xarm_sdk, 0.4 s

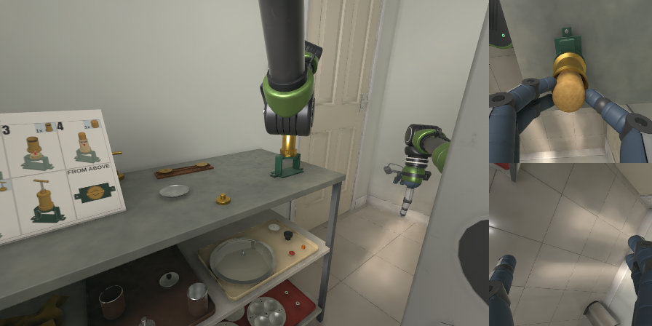R 445 -428 723, 39 -22 -89, 74 -51 45, 126, tips 0 -75 146, 12 74 147, -12 74 147. L 623 -46 981, 0 0 -100, 98 22 0, 31, tips 0 24 145, 12 -24 146, -12 -24 146. Base. Camera -187 296 1093, 93 -19 -30, -20 -98 0
right.set_servo_cartesian([444.6, -428.2, 723.5, 153.3, -1.9, 56.5])
right.set_gripper_position(850)
right.move_thumb(0.0, -74.9, 145.6)
right.move_index(11.5, 73.7, 146.7)
right.move_middle(-11.5, 73.7, 146.7)
left.set_servo_cartesian([622.5, -46.0, 981.0, 179.8, -0.1, 102.7])
left.set_gripper_position(207)
left.move_thumb(0.0, 23.8, 145.4)
left.move_index(11.5, -24.0, 146.1)
left.move_middle(-11.5, -24.0, 146.3)
base.move(0.0, 0.0, 0.0)

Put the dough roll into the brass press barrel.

right.set_servo_cartesian([444.6, -428.2, 723.4, 153.3, -1.9, 56.5])
right.move_index(11.5, 73.6, 146.8)
right.move_middle(-11.5, 73.6, 146.8)
left.set_servo_cartesian([621.7, -46.3, 972.2, 179.7, -0.1, 102.7])
left.set_gripper_position(246)
left.move_thumb(0.0, 27.6, 145.5)
left.move_index(11.5, -27.4, 146.4)
left.move_middle(-11.5, -27.4, 146.5)
base.move(0.0, -0.1, 0.0)
